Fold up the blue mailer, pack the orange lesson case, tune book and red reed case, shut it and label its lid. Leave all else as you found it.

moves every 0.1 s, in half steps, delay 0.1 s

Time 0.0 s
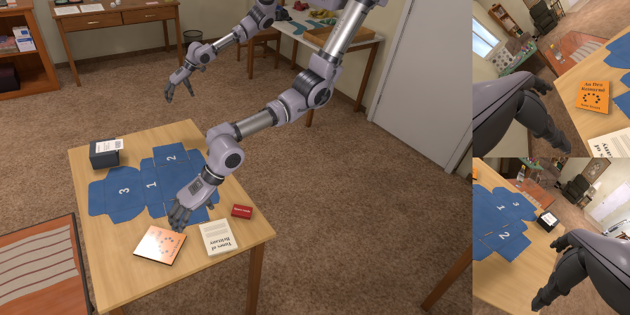C539 R435684582500600500412500452096t515488623i526605624m505606625r484606622l460602603e527599611 L472676399500600500588500548096t515512623i526395624m505394625r484394622l460398603e555605456

hold
B498496501
B494486502
B489473505
B484461507
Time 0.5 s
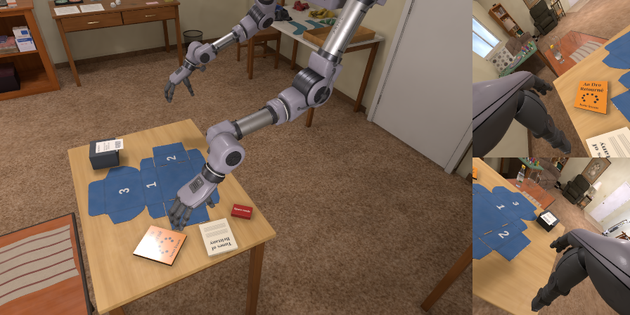C539 R435684587500600500412500452096t515488623i526605624m505606625r484606622l460602603e526599616 L472676404500600500588500548096t515512623i526395624m505394625r484394622l460398603e555605462

B480451509
B478446509
B478445509
B479449509
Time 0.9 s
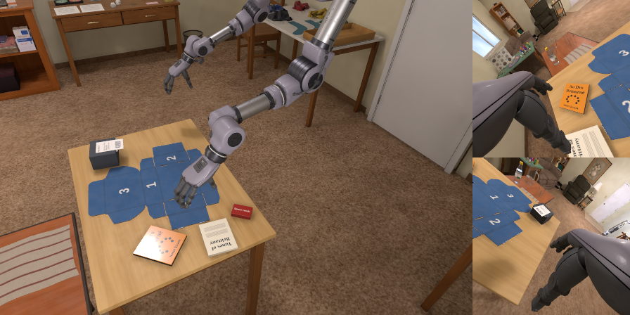C539 R430684608500600500414500449096t515488623i526605624m505606625r484606622l460602603e520599640 L472676427500600500586500551096t515512623i526395624m505394625r484394622l460398603e554605487

B482455508
B486465506
B491477504
B496491502
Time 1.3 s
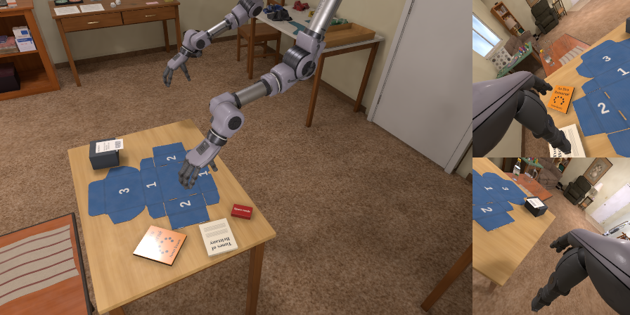C539 R426683622500600500415500448096t515488623i526605624m505606625r484606622l460602603e516599654 L472676442500600500585500552096t515512623i526395624m505394625r484394622l460398603e553605502

hold
hold
hold
hold
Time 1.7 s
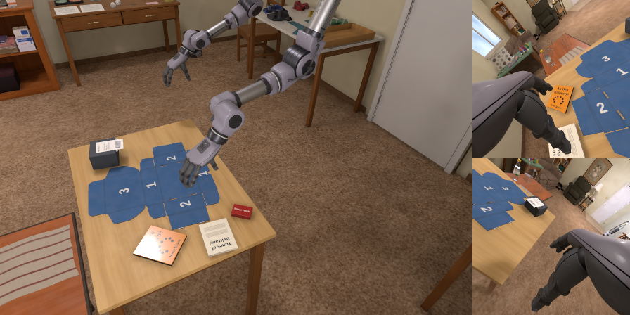C539 R426684622500600500415500448096t515488623i526605624m505606625r484606622l460602603e516599656 L473676442500600500585500552096t515512623i526395624m505394625r484394622l460398603e553605504

hold
E501500
E517498
E545496
E576493
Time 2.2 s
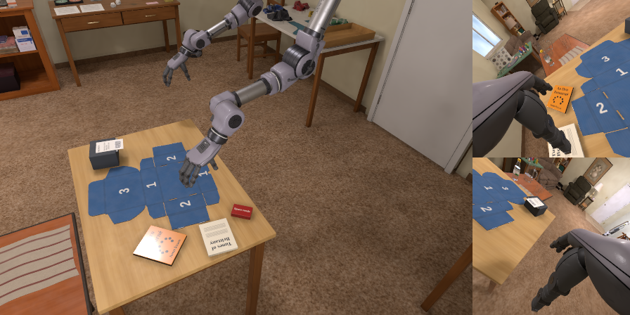C539 R426684623500600500415500448096t515488623i526605624m505606625r484606622l460602603e516599656 L473676442500600500585500552096t515512623i526395624m505394625r484394622l460398603e553605504

E596491
E596490
E575493
hold
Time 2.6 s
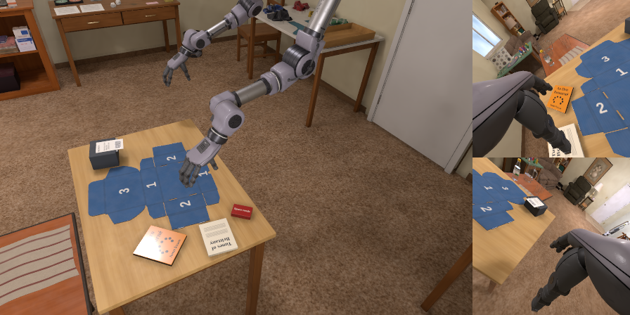C539 R426684623500600500415500448096t515488623i526605624m505606625r484606622l460602603e516599656 L472676442500600500585500552096t515512623i526395624m505394625r484394622l460398603e553605504

hold
hold
hold
hold
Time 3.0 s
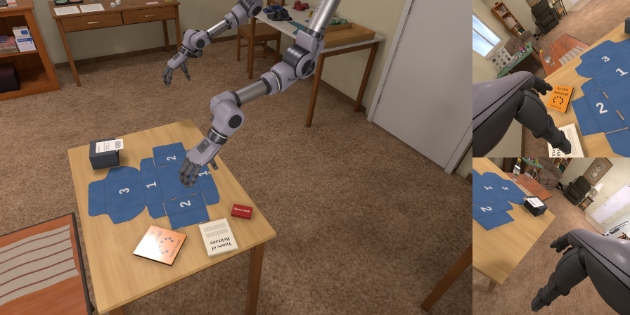C539 R426684623500600500415500448096t515488623i526605624m505606625r484606622l460602603e516599656 L473676442500600500585500552096t515512623i526395624m505394625r484394622l460398603e553605504

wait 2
R499466452500496496500 L487444506505512496500
R495434405501492494500 L472386511508522491500
R490420386501492494500 L464362508509528489500
R496422389502492492500 L467364515512528488500
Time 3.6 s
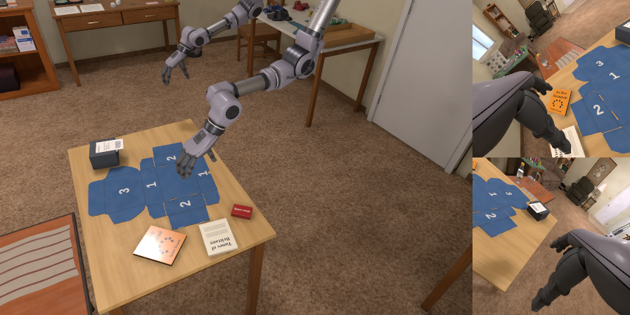C539 R425674609503600501417503444096t515488623i526605624m505606625r484606622l460602603e516602650 L469660444504600503590495543096t515512623i526395624m505394625r484394622l460398603e550603503

R496422389502490492500 L469364516512528488500
R493420385501490494500 L468368513512526488500
R493422390501492494500 L479420508509516494500
R494422391501492491500
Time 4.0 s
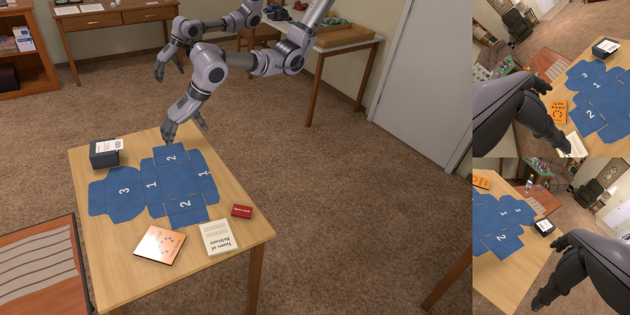C539 R425657585508600503421508439096t515488623i526605624m505606625r484606622l460602603e512609630 L463633447513599509596485525096t515512623i526395624m505394625r484394622l460398603e539597498

R496422392501490491500 L502498501501502498500
R495422391502490492500
R495420386502490492500
R495428398502492492500 L500500500
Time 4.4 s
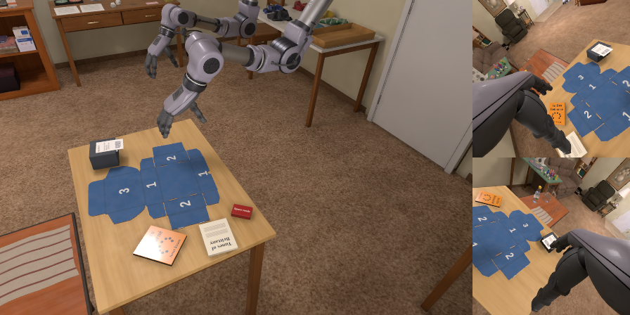C539 R424640561513599505426513434096t515488623i526605624m505606625r484606622l460602603e505608601 L463632447514599509596484523096t515512623i526395624m505394625r484394622l460398603e539597497

R497454437
hold
R502502501
hold
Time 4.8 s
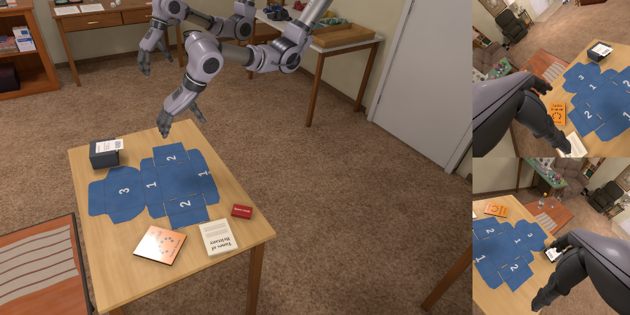C539 R423632550516599506428516432096t515488623i526605624m505606625r484606622l460602603e503606592 L463632448514599510596484523096t515512623i526395624m505394625r484394622l460398603e539597497

hold
hold
Lt505497501i500497499m500499500
Lt534476502i501487494m500492499r500497499
Lt556446489i502478488m500478495r499488496l499496497
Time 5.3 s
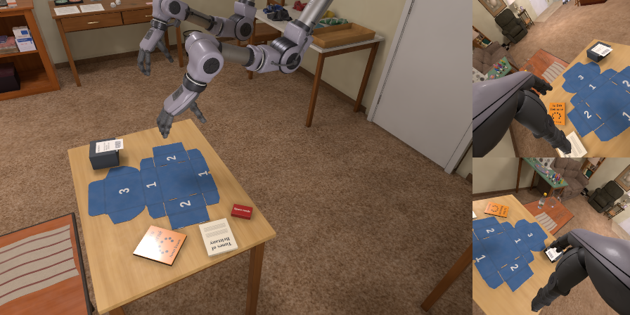C539 R423632550516599506428516432096t515488623i526605624m505606625r484606622l460602603e503606592 L463632448514599510596484523096t519510624i526393624m505393625r484394622l460398603e539597497

Lt551421468i504469477m500465486r498475488l498492495
Lt514414454i503476480m500469484r497473484l497485488
Lt485436462i502487487m500481487r498481487l496483485
Lm500490491r499490492l498489490
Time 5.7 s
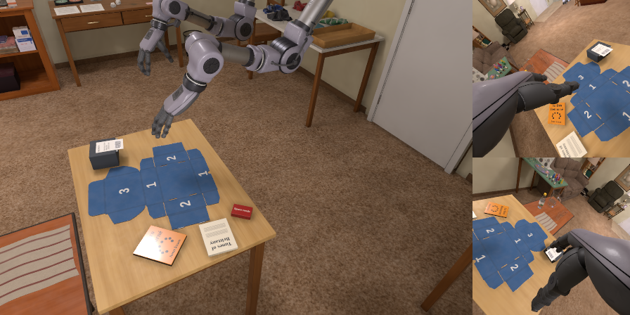C539 R423632550516599506428516432096t515488623i526605624m505606625r484606622l460602603e503606592 L463632448514599510596484523044t577418586i530363604m505355611r481366608l458388596e539597497

Li501496495m500493493r499492492l499495495
Lt492496499l500500499
Rt505503501i500503499 Ll500500499
Rt534524502i501513494m500508499r500503499 Lr500499498l500498497
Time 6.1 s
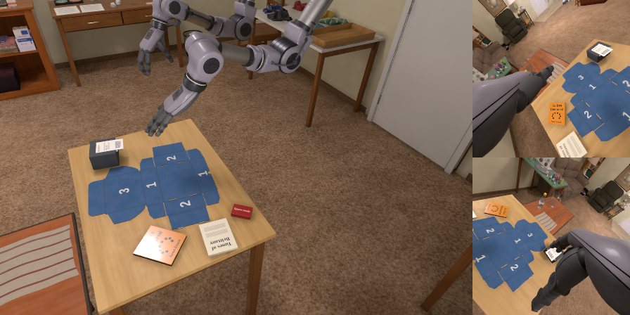C539 R423632550516599506428516432096t515488623i526606624m505606625r484606622l460602603e503606592 L463632448514599510596484523028t557397575i530361602m505347602r480356599l456381589e539597497

Rt556554489i502522488m500522495r499512496l499504497
Rt551579468i504531477m500535486r498525488l498508495
Rt514586454i503524480m500531484r497527484l497515488 Ll500499499
Rt485564462i502513488m500519487r498519487l496517485
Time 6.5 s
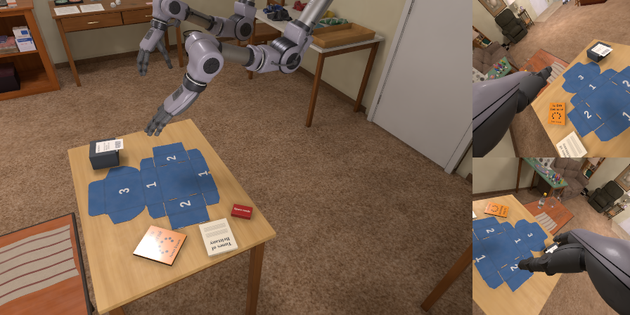C539 R423632550516599506428516432075t573539613i528628612m505630620r483620617l460604602e503606592 L463632448514599510596484523027t555396575i530361602m505347602r480356597l456379586e539597497

Ri501506494m500510491r499510492l498511490
Ri500504496m500507493r499508492l499505495
Rt492504499i500503496l500500499
Ri500503496l500500499 L500502500
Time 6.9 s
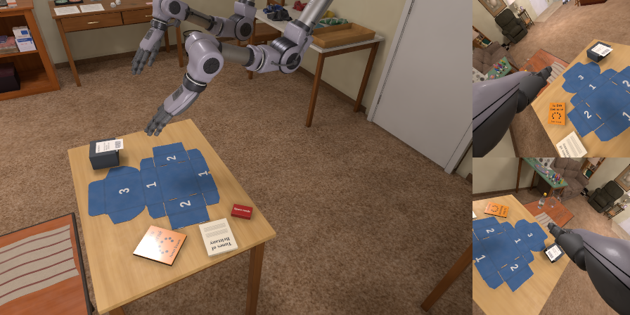C539 R423632550516599506428516432029t559602575i530641600m505652603r480642600l456620588e503606592 L463632448514599510596484523027t555396575i530361602m505347602r480356597l456378585e539597497

R500506500i500504495l500502497e499506502 L500506500e499506497
R500514500i500504496r500501499e499514502 L500514500e499514497
R500522500i500502497e497522501 L500522500e498522499
R500528500i500502498l500501499e497530501 L500528500e498528499
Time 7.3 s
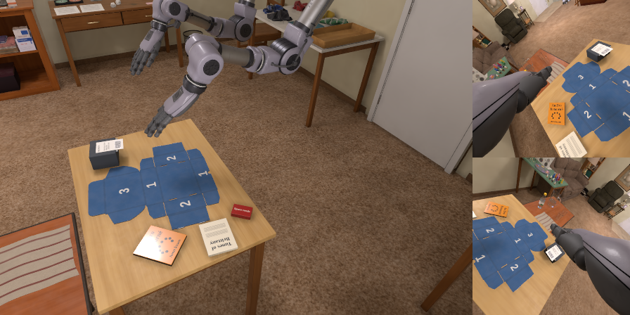C539 R423633550516599506428516432030t555604575i530644597m505653602r480645598l456621586e503607592 L463633448514599510596484523027t555396575i530361602m505347602r480356597l456378585e539598497

R500534500i500499501e497536501 L500534500e498534499
R500540500i500499501e499540502 L500538500e498538499
R500546500e501542503 L500546500e501542498
R502552501e502542504 L500552500e503542499
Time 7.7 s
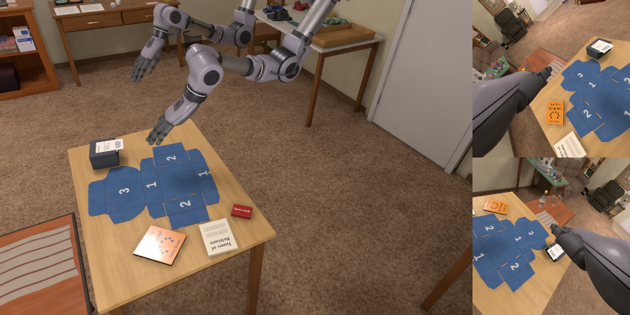C539 R423641550516599506428516432029t555604575i530643597m505653602r480645597l456622585e503615592 L463641448514599510596484523027t555396575i530361602m505347602r480356597l456378585e539606497

R502546501e501542503 L500548500e501542498
R500540500e499540502 L502540501e500540500
R498540499e497540501 L500540500e500540500
R500540500e499540502 L500540500e500540500
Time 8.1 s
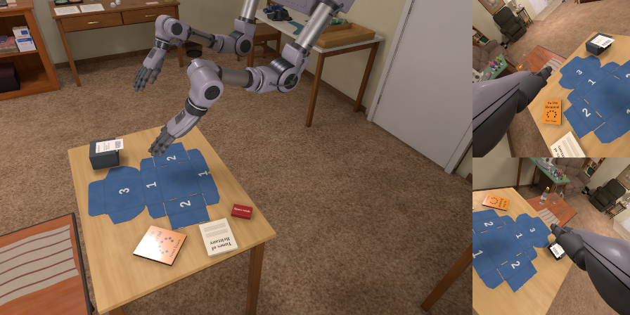C539 R423652550516599506428516432029t555604575i530643597m505653602r480645597l456622585e503626592 L463652448514599510596484523027t555396575i530361602m505347602r480356597l456378585e539617498

R500542500e499542502 L500542500e498540499
R500538500e498540499 L500538500e498540499
R500540500e498542499 L500540500e498542499
R500542500e499542502 L500542500e500542500
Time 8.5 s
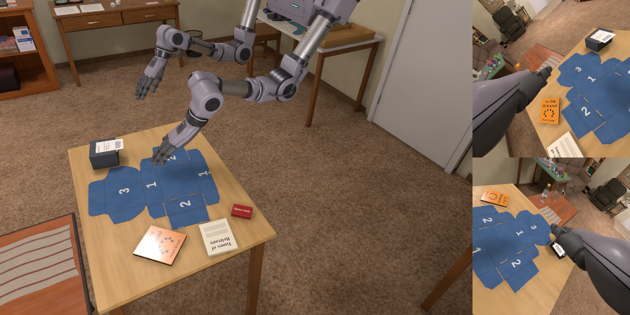C539 R423660550516599506428516432029t555604575i530643597m505653602r480645597l456622585e503633592 L463660448514599510596484523027t555396575i530361602m505347602r480356597l456378585e539624498

R500542500e499542502 L500542500e498540499
R500538500e498540499 L500538500e498540499
R500540500e498540499 L500540500e498540499
R500540500e500540500 L500540500e500540500
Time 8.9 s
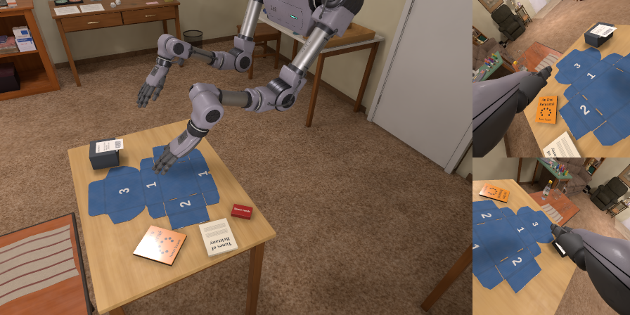C539 R423670550516599506428516432029t555604575i530643597m505653602r480645597l456622585e503644592 L463671448514599510596484523027t555396575i530361602m505347602r480356597l456378585e539636497

R500538500e498540499 L502538501e500540500
R500542500e499540502 L500542500e500540500
R500542500e499540502 L500542500e500540500
R500540500e500540500 L500540500e498538499
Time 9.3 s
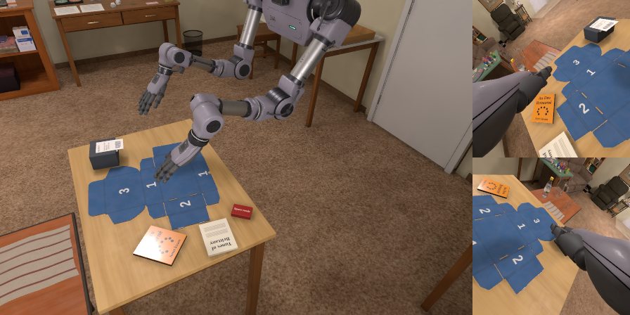C539 R423680550516599506428516432029t555604575i530643597m505653602r480645597l456622585e503653592 L463680448514599510596484523027t555396575i530361602m505347602r480356597l456378585e539644498

R500538500e498540499 L500538500e498540499
R500540500e500542500 L500540500e498540499
R500540500e498540499 L500540500e498540499
R500540500e500540500 L500540500e500540500
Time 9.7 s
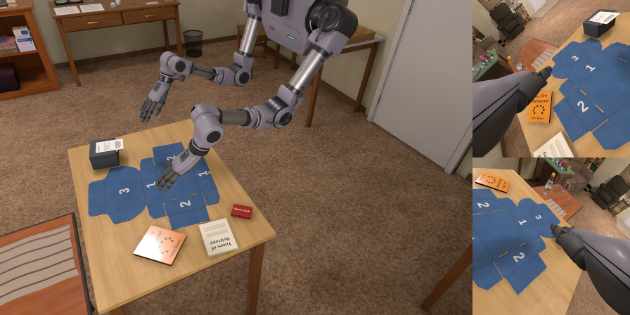C539 R423688550516599506428516432029t555604575i530643597m505653602r480645597l456622585e503662592 L463688448514599510596484523027t555396575i530361602m505347602r480356597l456378585e539653498

R500538500e498540499 L500538500e498540499
R500540500e500542500 L500540500e498542499
R500540500e498540499 L500540500e498540499
R501542498e500540500 L500542500e500540500
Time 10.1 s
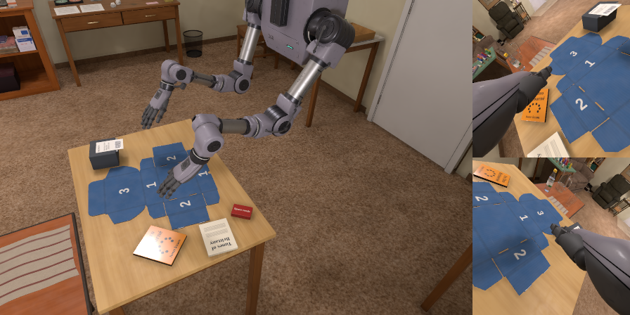C539 R423697550516599506428516432029t555604575i530643597m505653602r480645597l456622585e503671592 L463697448514599510596484523027t555396575i530361602m505347602r480356597l456378585e539662497

R500542500e500540500 L500542500e500540500
R500542500e499540502 L500542500e500540500
R500540500e499540502 L500540500e498540499
R500540500e500540500 L500540500e498540499
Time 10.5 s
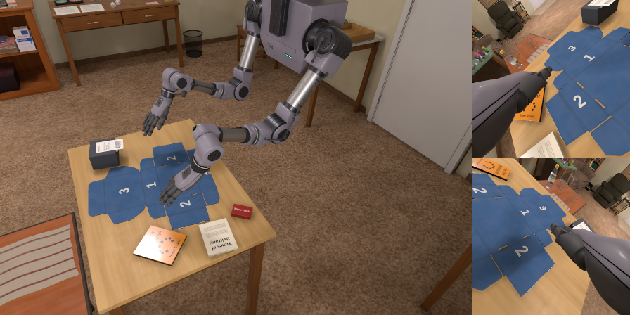C539 R423706550516599506428516432029t555604575i530643597m505653602r480645597l456622585e503680592 L463706448514599510596484523027t555396575i530361602m505347602r480356597l456378585e539671498

R500538500e498540499 L500538500e498538499
R500540500e497540501 L500540500e498540499
R500536500e498540499 L500536500e498540499
R500532500e497540498 L500532500e498540499
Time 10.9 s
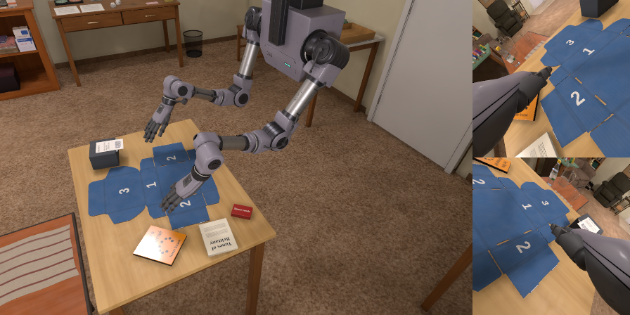C539 R423714550516599506428516432029t555604575i530643597m505653602r480645597l456622585e503687592 L463714448514599510596484523027t555396575i530361602m505347602r480356597l456378585e539678497

R500526500e497536498 L500524500e497536498
R500518500e498524499 L500518500e498524499
R500510500e498510499 L500510500e498510499
hold
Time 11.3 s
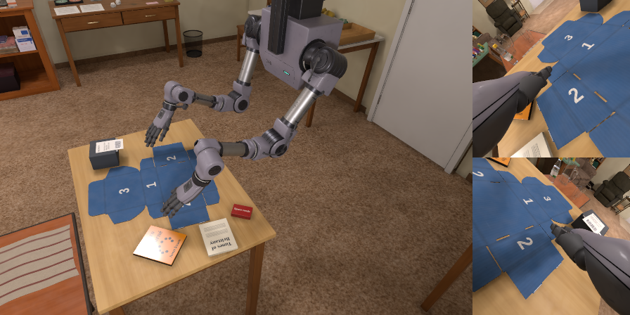C539 R423720550516599506428516432029t555604575i530643597m505653602r480645597l456622585e503694592 L463720448514599510596484523027t555396575i530361602m505347602r480356597l456378585e539685497

hold
R503534499500498500500 L503536499
R506566499 L504568500503500499500
R507562500 L506562501i500496496
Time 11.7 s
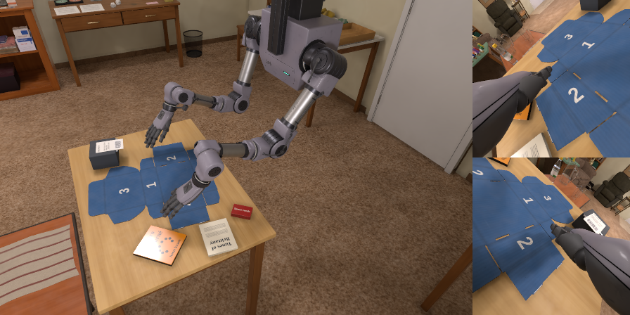C539 R423725550516599506429516432029t555604575i530643597m505653602r480645597l456622585e504695593 L463725447514599510596484523027t555396575i530361602m505347602r480356597l456378585e540686497

R503538499498500499500 L503538499
R498518499 L498518499
Li500497496
Lm500500499
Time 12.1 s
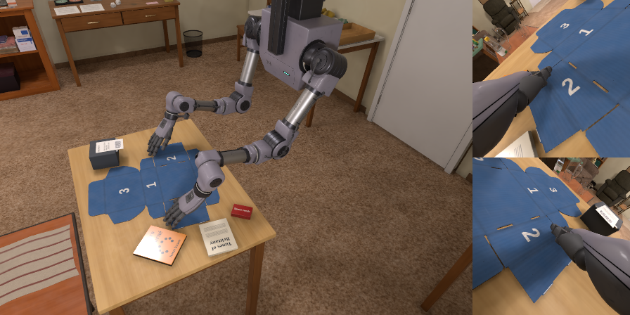C539 R424732549516598506429516432029t555604575i530643597m505653602r480645597l456622585e505695594 L463732448514598511596484523029t555396575i530358599m505346602r480356597l456378585e541687497

hold
Lm500501500
R500504500 L500504500i500497496m500500501
R500510500 L500510500
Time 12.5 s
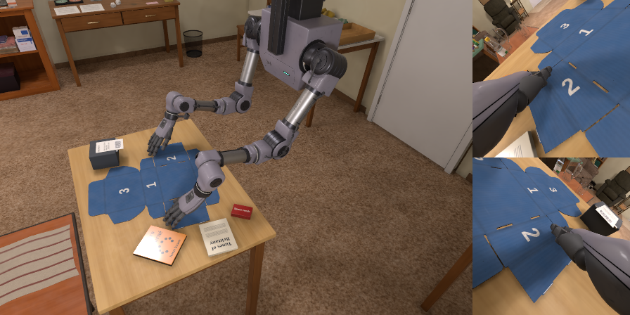C539 R424732550516599506429516432029t555604575i530643597m505653602r480645597l456622585e505696594 L463732448514598511596484523029t555396575i530358599m505347601r480356597l456378585e541687498

R500512500 L500514500i500498497
R500500500 L500500500500500500500m500501500
Li500499498m500501501
Rm500498502 Li500497496m500501502
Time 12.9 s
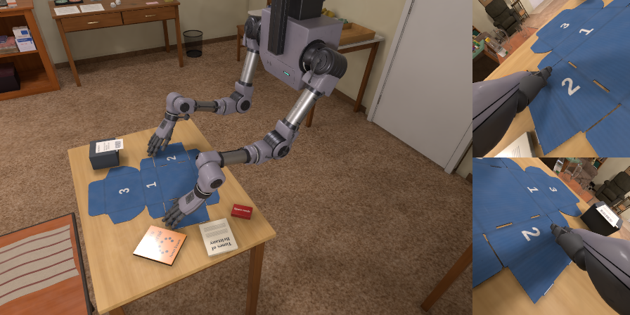C539 R424733550516599505429515432030t555604575i530643597m505654601r480645597l456622585e506696594 L463733448513599510596485523029t555396575i530359600m505345600r480356597l456378585e542687498

Lm500502503
hold
Lm500503503
hold
R508502498 L506502506
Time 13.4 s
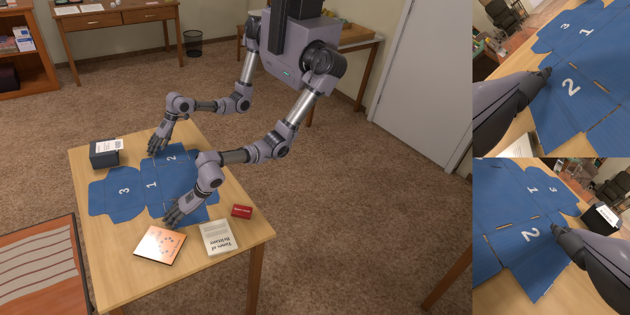C539 R424733549516599505429515432030t555604575i530643597m505654601r480645597l456622585e505696594 L463733447513599510596485523029t555396575i530358599m505346601r480356597l456378585e541687498

R516504493503500499500m500498502 L510506514499500497500m500502502
R521508492 L512508519
R523508493 L513508520
R529506511501496498500 L532506524501506498500
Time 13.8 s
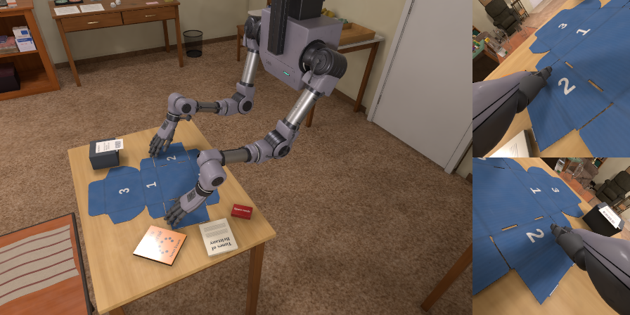C539 R427733548515599506428515432030t555604575i530643597m505655600r480645597l456622585e509696592 L465733450513599510596485523029t555396575i530358599m505345600r480355597l456378585e543689501

R542506528501490498500m500497504 L557506530502512497500m500504504
R546506540501486498500 L569506533502514497500r500500501
R542504542501486498500 L567506532502514497500m500504505
R538502542502486497500m500495506 L563506527500512496500
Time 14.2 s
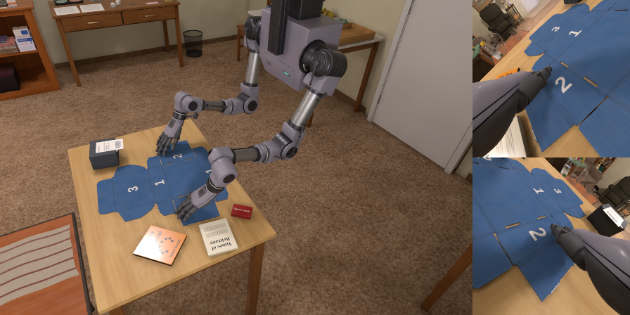C539 R435733555514599507434515426031t555604575i530643597m505656599r480645597l456622585e516698599 L477733456514599508598485515030t555396575i530358599m505345600r480355597l456378585e554694506

R536502541502486497500m500495507 L563504527500512496500
R538504542502488497500m500495507 L565504528502514497500i500499498m500506506
R539504543502488497500m500495505 L565504528502514497500i500497496m500506506
R539504540502486497500m500495506 L566504527502514497500
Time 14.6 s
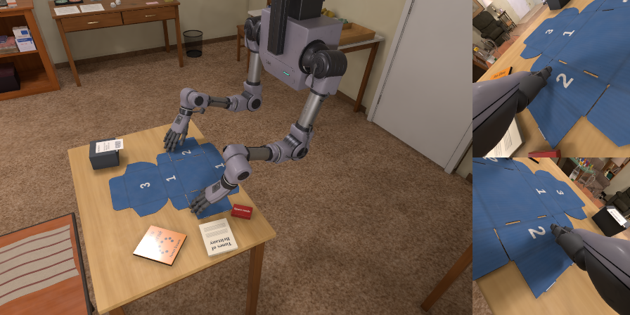C539 R442733563514599508441515420030t555604575i530643597m505654601r480645597l456622585e521699608 L490733462515599507599485506029t555396575i530359600m505346601r480355598l456378585e566698509

R538506542504486498500 L565506528502514497500m500506506
R538506542504488498500m500495505 L563506527502512497500i500498497m500506507
R540506541502488497500m500496504 L563504527500512496500
R539506540502486497500m500495505 L563504527500514496500
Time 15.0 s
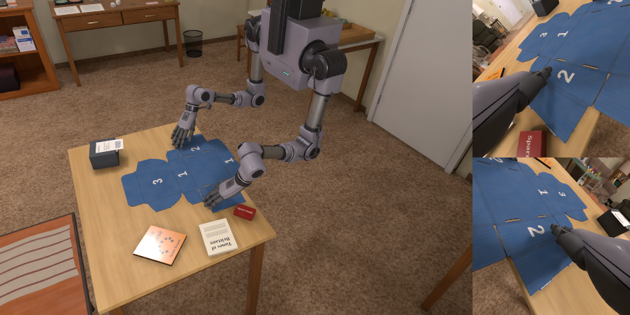C539 R449733571512599509449514415029t555604575i530643597m505653603r480645597l456622585e526699619 L502733467515599505599485496029t555396575i530358599m505346602r480355598l456378585e579699512

R536506541505486496500m500497503 L560506528503514495500i500497496m500505506
R531506533505490496500m500497502 L550506522501510494500
R523506524503494495500m500497502 L537504516500508496500
R514506516503496495500m500497501 L523504509i500498497
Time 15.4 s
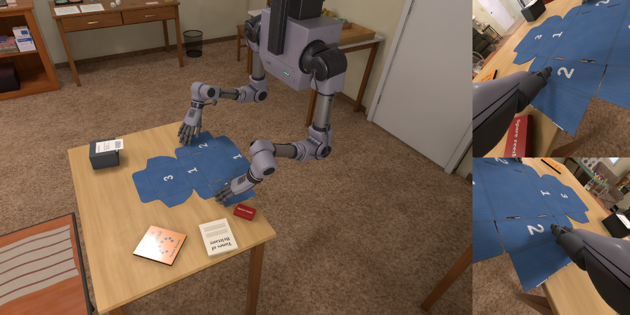C539 R455733577512599510455514412029t555604575i530643597m505652604r480645597l456622585e529698629 L512733471516599504598485489029t555396575i530358599m505346601r480355598l456378585e589699513

Rm500498500
Rm500498500 Lm500505506
R503504502m500496502 Li500497496
Lm500504505
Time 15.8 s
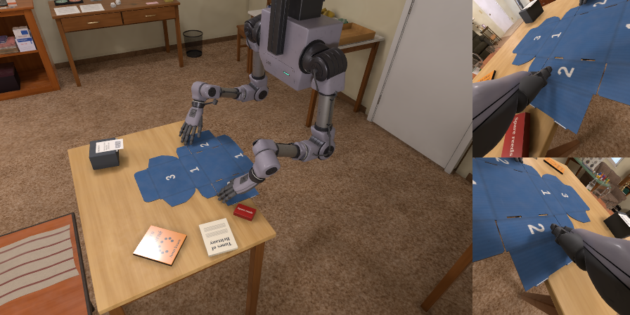C539 R455733578512599510456515411030t555604575i530643597m505654600r480645597l456622585e529698630 L513733472516599504598485488029t555396575i530359600m505346601r480355598l456378585e590699513

R497490493m500496503 L496492495m500505505
R488476485503498499500 L487476490m500506506
R464482490495490504500m500497504 L493470493496510502500m500504504
R440500505486478508500m500500502 L508476502492522514500m500499498
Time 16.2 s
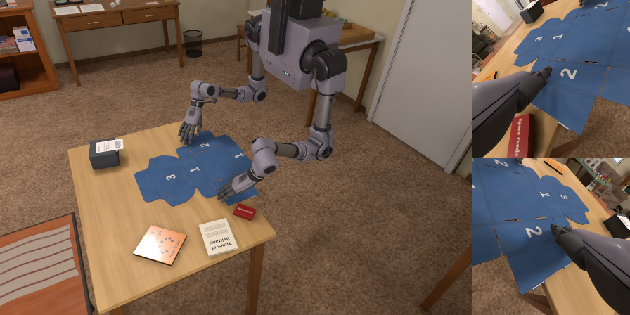C539 R452730575511599510459514410028t555604575i530643597m505650603r480645597l456622585e524698629 L512729470515599503598485485026t555396575i530358599m505351607r480355598l456378585e588699511

R429512520481472512500 L528494531496526518500i500498497m500496496
R426514520478472512500 L540508553502526520500m500496496
R427514511477472511500m500501500 L542514561504524521500i500497496
R423514507477472511500 L538518564504524521500
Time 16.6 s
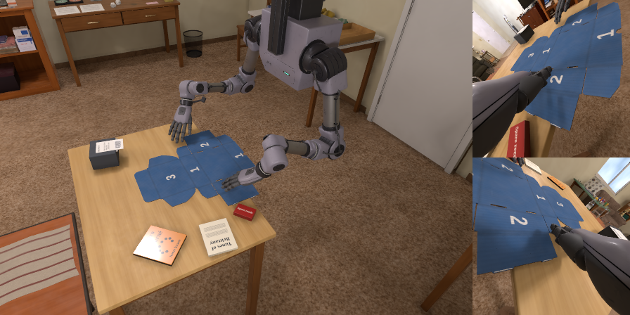C539 R436733578502600496479497402028t555604575i530643597m505651604r480645597l456622585e507692645 L518729480501600500594499467028t555396575i530359599m505347602r480355598l456378585e605696513

R429520496476474509500m500502499 L527522563501526522500
R442526480474476505500m500502498 L516524557499528521500i500498497
R452532463473476502500 L509522550497528520500i500498498
R454536453471476501500 L506522551495530520500i500497496
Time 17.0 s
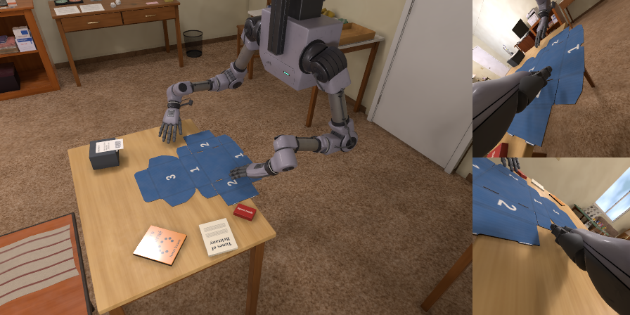C539 R423739574501597477498477403029t555604575i530643597m505653602r480645597l456622585e493689641 L522734493485599500584513448029t555396575i530358599m505347602r480355598l456378585e615693522

R458534450474478500500 L505522553495530520500i500498497
R458534450474478500500 L504522554495528520500i500498497
R474524465481484500500 L502520534496520514500i500498497
R490510486 L501522514
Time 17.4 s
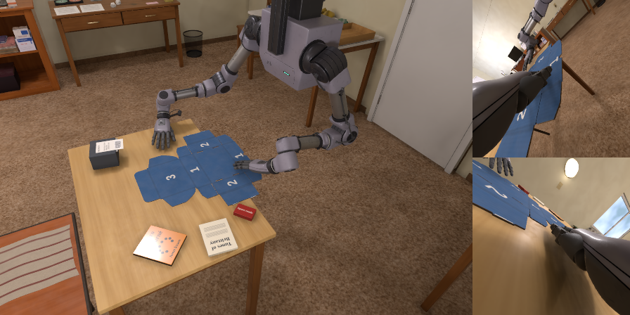C539 R415745564506592461512461409029t555604575i530643597m505653602r480645597l456622585e482687629 L523738502472596500571520433029t555396575i530358599m505347602r480355598l456378585e616692529

L501522503i500498497
L502522501i500498498
L499522497
L499522497
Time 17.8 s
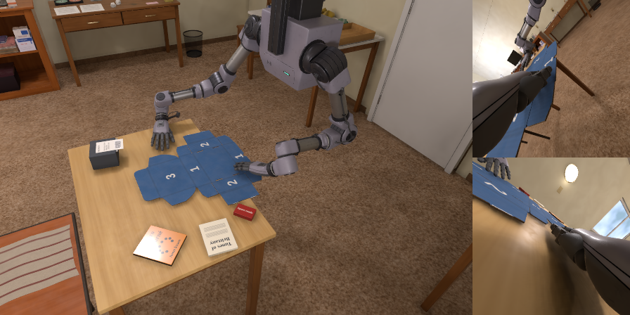C539 R415745563506592460513460409029t555604575i530643597m505653602r480645597l456622585e479686625 L522742503471596501570521431029t555396575i530357598m505347602r480355598l456378585e616692530

L500516500i500499499m500499499
Li500498497
Lr500499499
Li500499498r500499498
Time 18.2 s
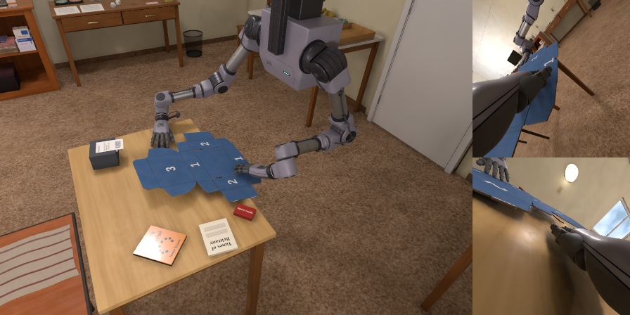C539 R415745563506592460513460409029t555604575i530643597m505653602r480645597l456622585e479686626 L522745503471596501570522431031t555396575i530356596m505344599r480354597l456378585e616692530

Li500501500m500502502r500501500
L500504500
L500506500i500498497
Li500500499m500503502
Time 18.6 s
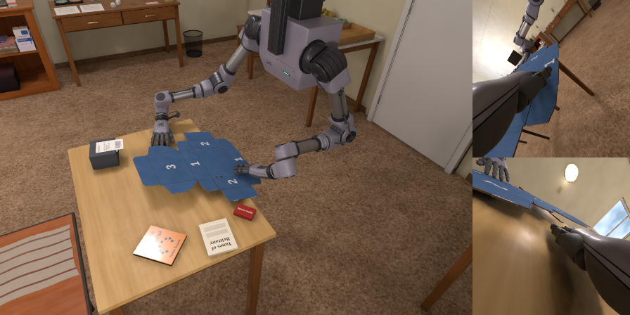C539 R415745563506592460513460409029t555604575i530643597m505653602r480645597l456622585e479686626 L522745503471596501570522431029t555396575i530359600m505345600r480356599l456378585e616692530

Lm500503503r500499498
Li500500499m500503503r500499498
Li500500499m500502502
Li500496495m500502502r500499497
